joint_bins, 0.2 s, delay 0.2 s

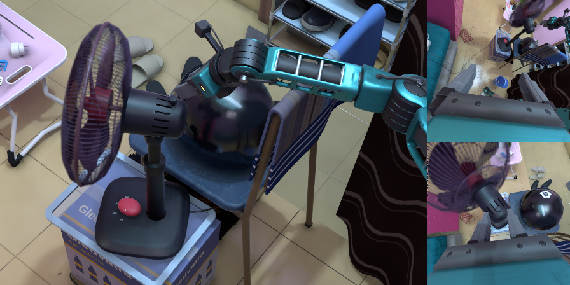R joints 13 83 -7 71 -117 60 30, 443 -730 928, 45 -44 -78, -70 -71 0, 37. L joints 61 32 -31 130 -97 90 43, 373 35 1076, 27 -70 -66, -69 -62 38, 94. Torso joints 137. Camera 567 208 1986, -12 -59 -80, -99 13 5

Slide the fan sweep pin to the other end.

146 159 88 155 144 111 145 237 128 128 128 128 128 128 128 255 128
